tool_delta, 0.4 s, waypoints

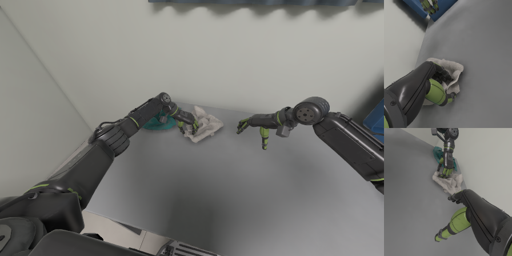R 239 432 368, -1 100 0, -68 -1 74, 96, tips 15 -12 123, 20 102 125, 4 106 125, -13 107 122, -28 105 102. L -19 557 521, 8 100 -1, -100 8 5, 38, tips 15 -20 124, 21 -73 126, 4 -74 125, -12 -73 121, -28 -75 109. Base. Head 13 45. Camera 1339, 0 71 70, 100 0 0

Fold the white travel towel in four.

R500500500t500500500i500504499m500500500r500500500l500500500 L500497501505500501462t502470492i500519495m500510498r500508500l500508500 B500500500 E499500
